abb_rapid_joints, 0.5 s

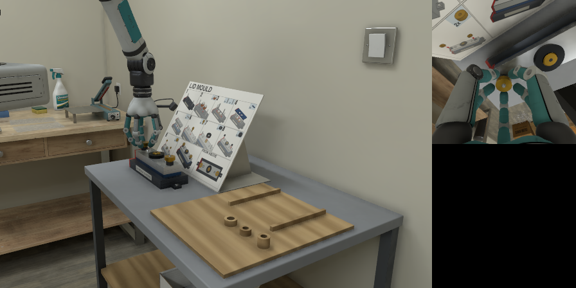R joints -3 51 97 0 32 -157, 607 33 87, 0 0 -100, -94 34 0, 38, tips 0 -27 146, 25 -8 147, 16 21 147, -16 22 147, -25 -9 146. Torso joints 841. Base. Camera -347 -787 413, 84 48 -26, 50 -87 1
MoveAbsJ [-3.3,50.8,97.0,0.1,32.3,-156.6], vmax, fine, tool0;
g_MoveTo 37.5;
Set_thumb [0.0,-26.7,146.5];
Set_index [25.3,-8.2,146.8];
Set_middle [16.0,21.4,146.9];
Set_ring [-15.8,21.7,146.7];
Set_little [-25.2,-8.6,146.2];
Set_torso [841.5];
Set_base [0.0,0.0,0.0];

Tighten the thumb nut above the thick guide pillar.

MoveAbsJ [-3.3,50.8,97.0,0.1,32.3,-154.7], vmax, fine, tool0;
g_MoveTo 26.9;
Set_thumb [0.0,-21.7,146.4];
Set_index [20.3,-6.2,146.9];
Set_middle [12.0,17.4,146.9];
Set_ring [-12.8,17.7,146.7];
Set_little [-21.2,-6.6,146.2];
